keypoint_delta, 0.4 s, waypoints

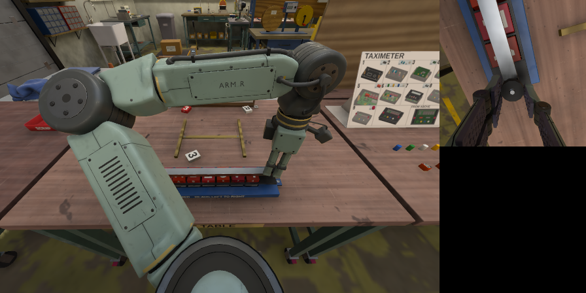R 147 330 259, 0 100 0, 26 0 96, 31. Base. Head 0 45. Camera 420, 0 71 71, 100 0 0

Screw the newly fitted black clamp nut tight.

R500500500502500508498500492 B500500500
